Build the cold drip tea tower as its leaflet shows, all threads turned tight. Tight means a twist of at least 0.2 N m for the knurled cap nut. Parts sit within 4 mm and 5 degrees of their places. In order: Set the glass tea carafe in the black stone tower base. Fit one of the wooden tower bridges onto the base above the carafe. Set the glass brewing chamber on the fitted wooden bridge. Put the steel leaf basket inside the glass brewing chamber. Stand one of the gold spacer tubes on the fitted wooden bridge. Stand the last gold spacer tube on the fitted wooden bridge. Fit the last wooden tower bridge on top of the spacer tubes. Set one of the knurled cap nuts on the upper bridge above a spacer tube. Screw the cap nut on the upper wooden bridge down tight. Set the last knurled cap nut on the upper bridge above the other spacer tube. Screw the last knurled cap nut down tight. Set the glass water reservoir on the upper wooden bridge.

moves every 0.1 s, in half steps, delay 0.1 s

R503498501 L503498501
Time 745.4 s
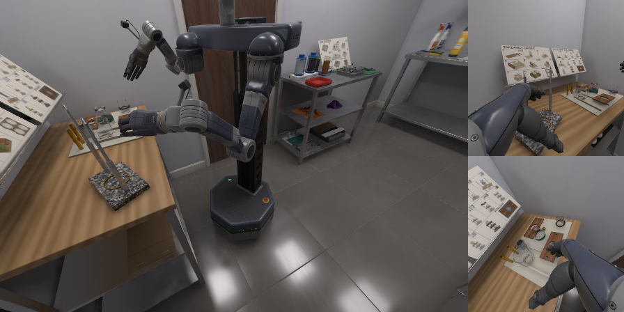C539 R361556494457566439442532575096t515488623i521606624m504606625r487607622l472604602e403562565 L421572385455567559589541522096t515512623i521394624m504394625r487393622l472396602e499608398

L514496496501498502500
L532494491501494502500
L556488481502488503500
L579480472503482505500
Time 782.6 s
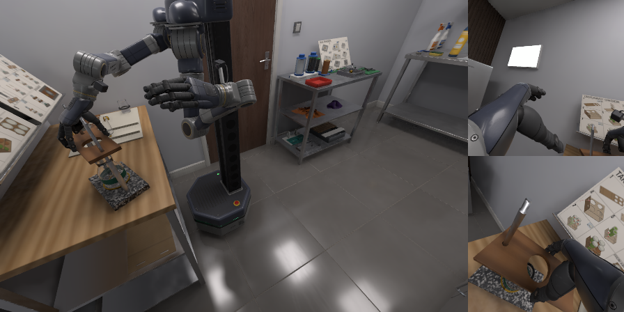C539 R369584384500600502438501422090t515495625i523600626m505600626r490543556l478541551e363542480 L450544365405526483506568573096t515512623i521394624m504394625r487393622l472396602e451596425

R502526503
R502514503
R500506504
hold
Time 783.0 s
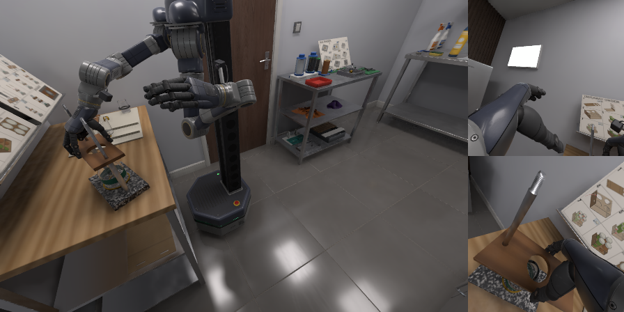C539 R369588384500600502438501422090t515495625i523600626m505600626r490543556l478541551e363543480 L450544365405526483506568573096t515512623i521394624m504394625r487393622l472396602e451596425

hold
Rt500526501i500487502m500487500
Rt501500500i500499500m500499500
Rt500499500i500502500m500501500
R502498503t500498500i500503500m500503500
Rt500499500i500503499m500503500
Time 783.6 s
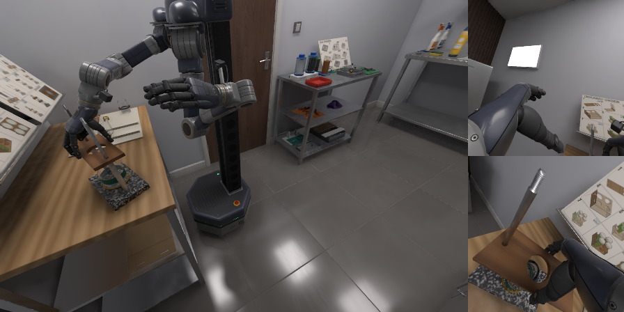C539 R369588384500600502438501422095t515492624i524603625m506602625r490543556l478541551e363543480 L450544365405526483506568573096t515512623i521394624m504394625r487393622l472396602e451596425

Rt500499500
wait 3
Ri500503499
hold
Ri500504499
hold
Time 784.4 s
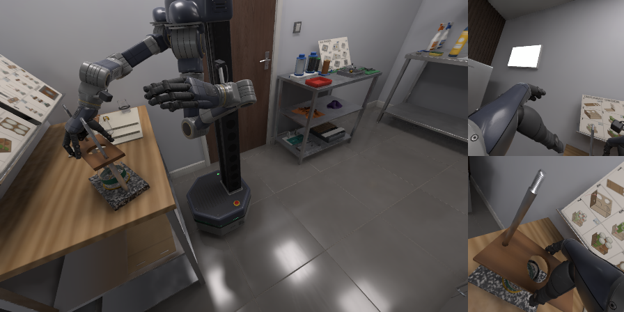C539 R369588384500600502438501422096t515491624i523604625m506604625r490543556l478541551e363543480 L450544365405526483506568573096t515512623i521394624m504394625r487393622l472396602e451596425

Rt500499500i500501500r500499502l500499501
Ri500499501m500501500l501498503
Rt500499500r500498506l501499505
Rt500499500r500499504l500499504
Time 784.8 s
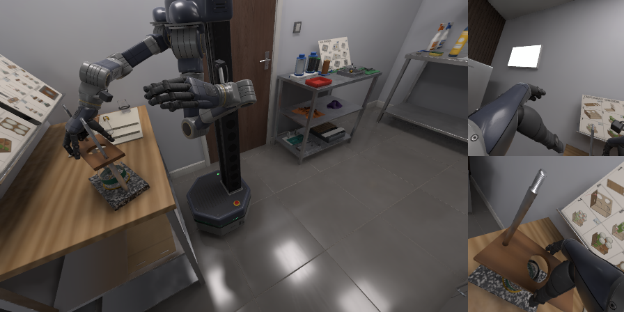C539 R369589384500600502438501422096t515490624i523605625m506604625r490541558l478540553e363543480 L450544365405526483506568573096t515512623i521394624m504394625r487393622l472396602e451596425

hold
Rr500500505l500500502
hold
R505494509l501500502
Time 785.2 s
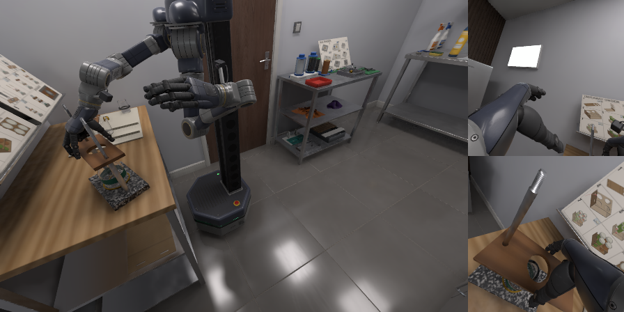C539 R369588384500600502438501422096t515489623i523605625m506605625r490540564l478539557e363543480 L450544365405526483506568573096t515512623i521394624m504394625r487393622l472396602e451596425

R515484521
R520474537l500500502
R524466553m501498500l500500502
R517460571
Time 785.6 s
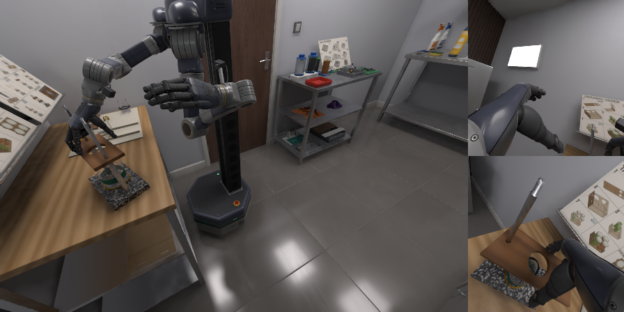C539 R372585390500600502438501422096t515489623i523605624m506605625r490541566l478539559e359544484 L450544365405526484506568573096t515512623i521394624m504394625r487393622l472396602e451596425

R503458589e452500549
R492460600e448500558
R480464604e451504566
R474470606e454508571
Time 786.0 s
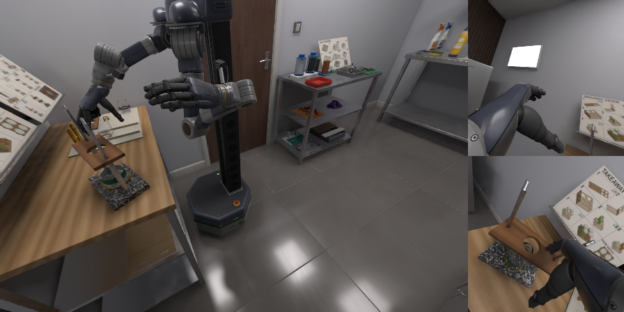C539 R373576409499600501438500422096t515489623i523605624m507605625r490541566l478539560e348545497 L450544365405526483506568573096t515512623i521394624m504394625r487393622l472396602e451596425

R469476604e458510578
R464480605e464512584
R461484604e469514590
R457488604502502499500e475516596
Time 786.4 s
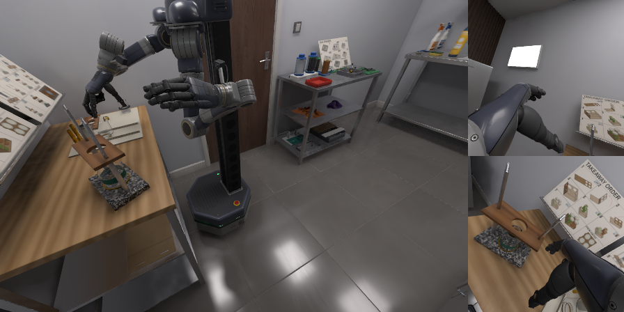C539 R366571432499600501438500422096t515489623i523605624m507605625r490541566l478539560e340548516 L450544365405526483506568573096t515512623i521394624m504394625r487393622l472396602e451596425

R454490604501508497500e483516598
R452492603498514497500e494522604
R452496603497520495500e505528606
R451498601496524493500e516530606
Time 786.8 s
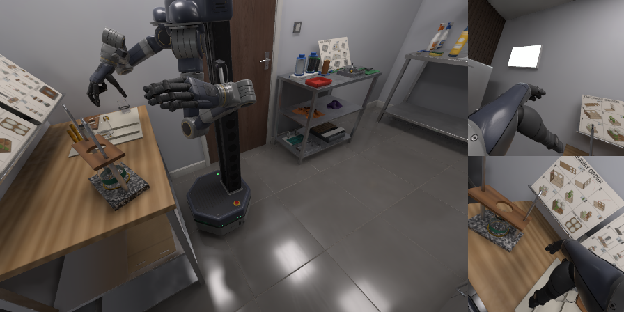C539 R356569454501600499432500427096t515489623i523605624m507605625r490541566l478539560e339553539 L450544365405526484506568573096t515512623i521394624m504394625r487393622l472396602e451596425

R451500601494526494500e526530608
R451502601494528494500e538532608
R450504599494530494500e551538602
R448508598492530495500e566538596
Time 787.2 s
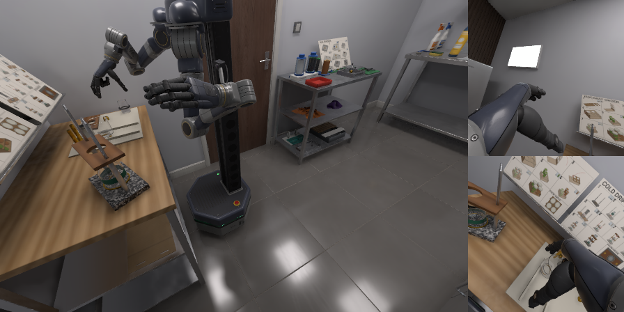C539 R345569476506600493418501443096t515489623i523605624m507605625r490541566l478539560e349561562 L450543365405526483506568573096t515512623i521394624m504394625r487393622l472396602e451596425

R448510598490532494500e577538587
R448510598490532494500e581536575
R448512598491534496500e587536560
R447516596491534496500e587534546
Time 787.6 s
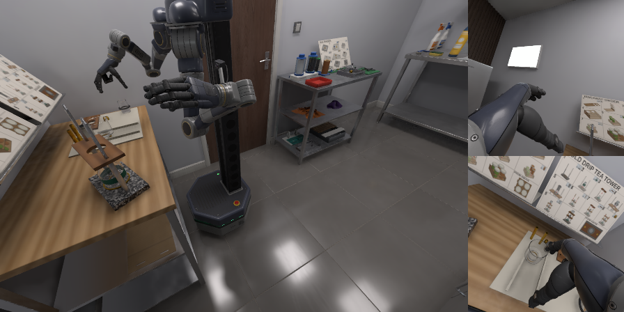C539 R334572498507598484407501464096t515489623i523605624m507605625r490541566l478539560e368569579 L450543365405526483506568573096t515512623i521394624m504394625r487393622l472396602e451596425

R447518596490534499500e587534533
R449520595490534499500e581532519
R448522593490534499500e571528509
R448526593488534500500e564526502
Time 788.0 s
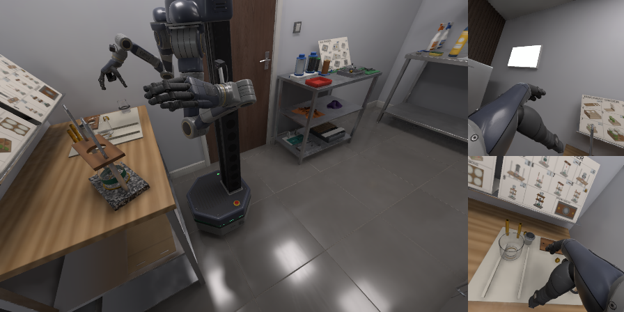C539 R322576519503597474401501490096t515489623i523605624m507605625r490541566l478539560e386576584 L450543365405526483506568573096t515512623i521394624m504394625r487393622l472396602e451596425

R450528592489534502500e558524496
R450530592491532501500e546524487
R452534591492530502500e534536464
R452540588490528503500e522546443
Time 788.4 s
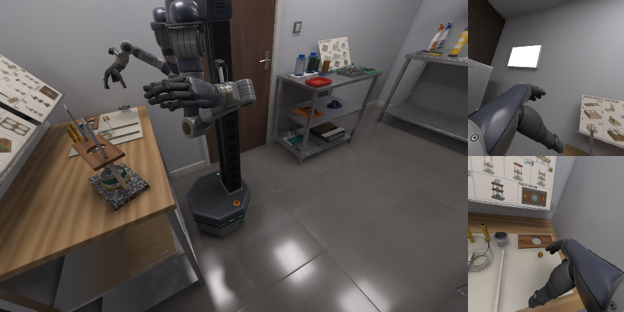C539 R311583539496594466401501515096t515489623i523605624m507605625r490541566l478539560e396583580 L450543365405526483506568573096t515512623i521394624m504394625r487393622l472396602e451596425

R453544586490528503500e511544436
R456550579493526504500e504534440
R460558574495522503500e505522458
R470558559497516502500e506514471
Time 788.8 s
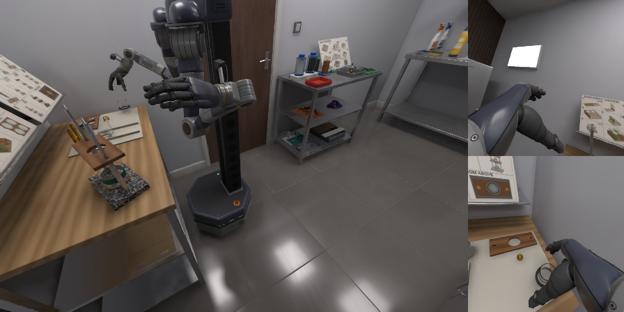C539 R300593558486591461406500534096t515489623i523605624m507605625r490541566l478539560e398590568 L450543365405526483506568573096t515512623i521394624m504394625r487393622l472396602e451596425

R483550538499510503500e506514471
R493534520e504512475
R500514507500502500500
hold
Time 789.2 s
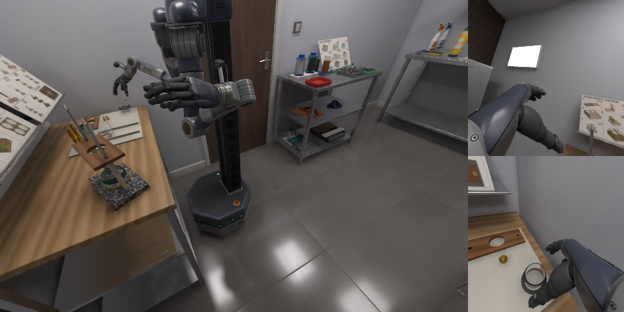C539 R297603566483591461408500540096t515489623i523605624m507605625r490541566l478539560e398592564 L450543365405526483506568573096t515512623i521394624m504394625r487393622l472396602e451596425

R502498499
hold
hold
hold
R502498496
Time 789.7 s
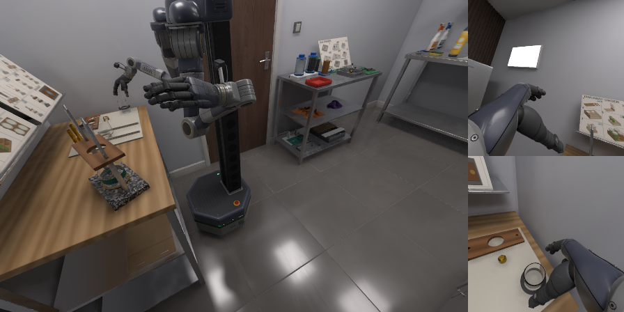C539 R296603565483591461408500540096t515489623i523605624m507605625r490541566l478539560e398592564 L450543365405526483506568573096t515512623i521394624m504394625r487393622l472396602e451596425

hold
hold
hold
R502508499t500508501i500492501m500491500
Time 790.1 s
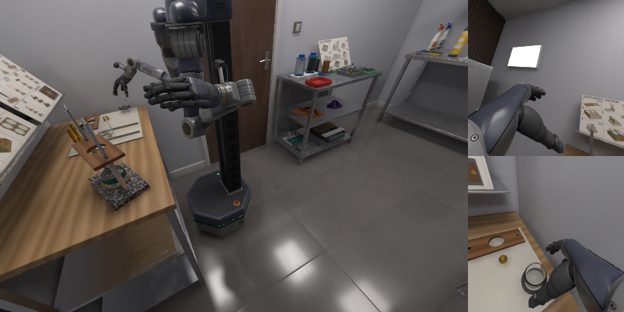C539 R297603565483591461408500540096t515489623i523605624m507605625r490541566l478539560e398592563 L450543365405526483506568573096t515512623i521394624m504394625r487393622l472396602e451596425

R501520495m500488500
R501530490t500507500i500494500m500495500
R500536488t500504500i500495500m500496500
R498534489t500504500i500498500m500497500
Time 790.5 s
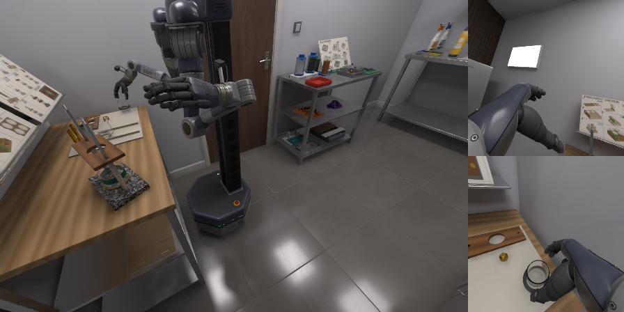C539 R296609563483591461408500540082t515498624i523595625m507596625r490541566l478539560e400594560 L450543365405526483506568573096t515512623i521394624m504394625r487393622l472396602e451596425

R498528492499500503500t500515501i500493501m499490500r500500498l501500498
R500522496t500501500i500499500m500499500r500499500l501500500
R501518497500500500500r500500501
R501510497l500500501
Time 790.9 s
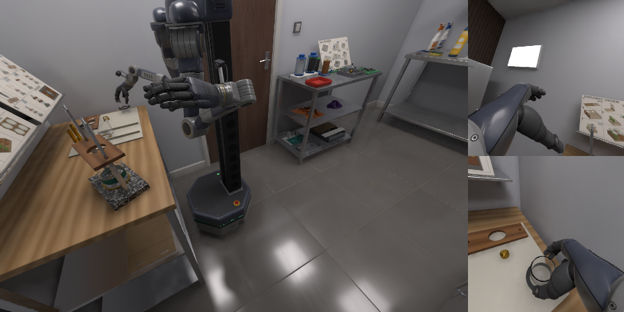C539 R295615561483590461408500540074t515503625i523592626m506592625r490540566l479539559e401595557 L450543365405526483506568573096t515512623i521394624m504394625r487393622l472396602e451596425

hold
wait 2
Rt500505500i500495500m500495500
hold
Rt500505500i500495500m500495500
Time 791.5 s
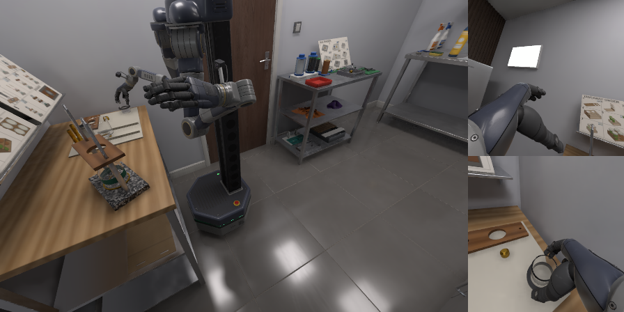C539 R295615561483590461408500540072t515503624i523590625m507590625r490540566l479539560e401595557 L450543365405526483506568573096t515512623i521394624m504394625r487393622l472396602e451596425

Rt500505500i500495500m500495500
Rt499505500i500495500m500495500
Rt499505500i500495500m500495500
Rt500504500i500495500m500495500
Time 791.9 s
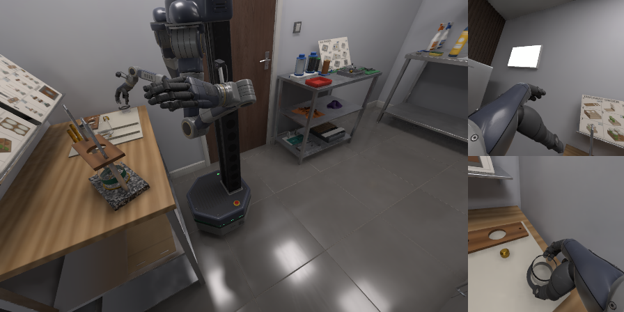C539 R295615561483590461408500540060t515509624i523584625m507584625r490540566l479539560e401595557 L450543365405526483506568573096t515512623i521394624m504394625r487393622l472396602e451596425

Rt500504500i500495500m500495500
Rt500504500i500495500m500495500
Ri500499500m500499500
Rt501512499i500496500m500496499r500500498l500500498
Rt501520497i499492499m500493498r500500497
R503496501t501521497i499491499m500491498r500500497l501500497
